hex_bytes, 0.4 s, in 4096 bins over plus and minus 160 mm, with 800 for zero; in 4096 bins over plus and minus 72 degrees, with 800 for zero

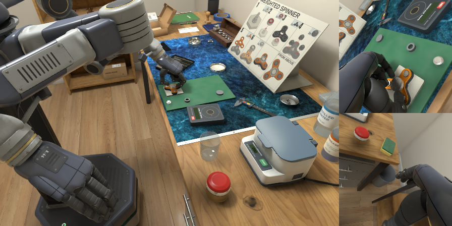R -184 407 247, 0 100 0, 97 0 -26, 96, tips 15 -12 123, 21 106 124, 4 106 125, -13 107 122, -28 104 102. L -13 566 840, 0 100 -1, -97 0 25, 17, tips 17 -25 107, 17 -69 107, 7 -43 74, -10 -41 65, -21 -40 59. Base. Camera 594, -3 65 76, 100 5 0

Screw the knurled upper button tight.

7FC8018028008008000008008008008008008008008008008008008008008008007FF8027FF8017FE340D3A8008008008008008008008008008008008007FF80D80E800800800
